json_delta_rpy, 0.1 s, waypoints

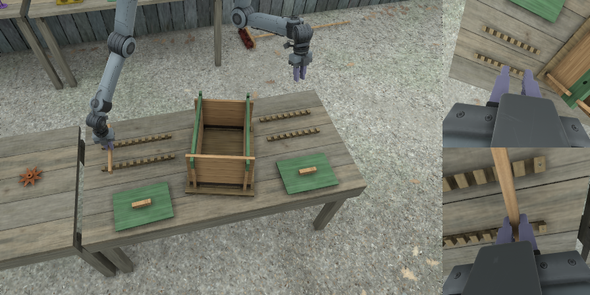R 252 -600 93, 0 0 -100, -22 -98 0, 13. L 476 328 391, 26 0 -97, 0 -100 0, 24. Base. Camera 1312 -469 1390, -52 24 -82, 42 91 0

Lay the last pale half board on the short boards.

{"right": {"position": {"x": -0.1, "y": 0.1, "z": 0.2}, "rotation": {"roll": 0.0, "pitch": 0.1, "yaw": 0.0}, "grip": 0.00}, "left": {"position": {"x": 0.1, "y": 0.0, "z": 0.4}}, "base": {"forward": 5.7, "left": 16.3, "turn_left": 2.6}}
